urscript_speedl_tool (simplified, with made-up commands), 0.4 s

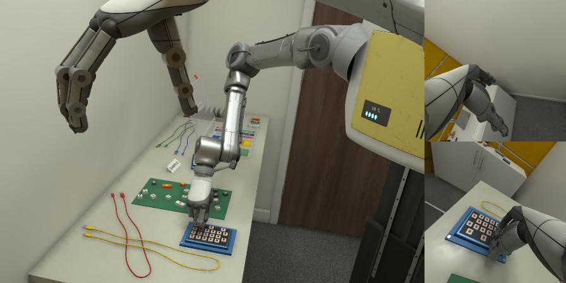R 20 663 902, 9 100 1, -29 4 -96, 1, tips 17 38 123, 19 62 124, 7 48 68, -11 46 60. L -75 120 362, 0 100 0, 87 0 49, 104, tips 9 10 133, 25 -112 135, 6 -113 135, -11 -113 131. Base. Camera 697, 3 39 92, 100 -7 0

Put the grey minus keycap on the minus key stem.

right: speedl(in_tool([-0.001, 0.005, -0.014, 0.00, 0.00, 0.00]), a=5)
right: rq_move(246)
right: set_thumb([0.000, -0.013, 0.005])
right: set_index([-0.002, 0.016, 0.005])
right: set_middle([0.000, 0.000, 0.005])
right: set_ring([0.000, -0.002, 0.003])
left: speedl(in_tool([0.000, 0.000, 0.000, 0.00, 0.00, 0.00]), a=5)
left: rq_move(0)
left: set_thumb([0.000, 0.000, 0.000])
left: set_index([0.000, 0.000, 0.000])
left: set_middle([0.000, 0.000, 0.000])
left: set_ring([0.000, 0.000, 0.000])
set_base([0.000, 0.000, 0.000])
